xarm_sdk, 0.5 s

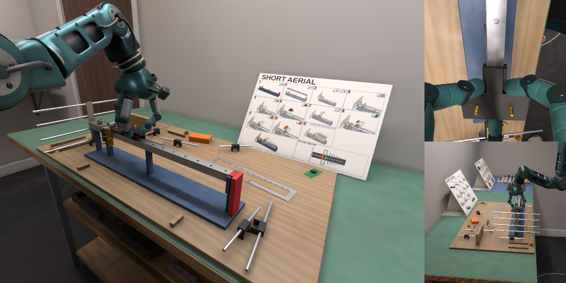R 351 86 126, -13 10 -99, -86 48 16, 41, tips 0 -22 148, 18 11 148, -37 22 153. Base. Camera 40 -362 315, 78 50 -38, 56 -83 5
arm.set_servo_cartesian([351.0, 86.4, 125.7, 170.5, 1.1, -119.0])
arm.set_gripper_position(236)
arm.move_thumb(0.0, -22.3, 148.1)
arm.move_index(18.2, 10.5, 148.2)
arm.move_middle(-37.4, 21.6, 152.6)
base.move(0.0, 0.0, 0.0)

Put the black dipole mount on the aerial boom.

arm.set_servo_cartesian([348.1, 86.3, 123.0, 177.8, 5.1, -118.6])
arm.set_gripper_position(150)
arm.move_thumb(0.0, -10.2, 142.8)
arm.move_index(-3.7, 2.1, 136.3)
arm.move_middle(1.7, 0.6, 134.6)
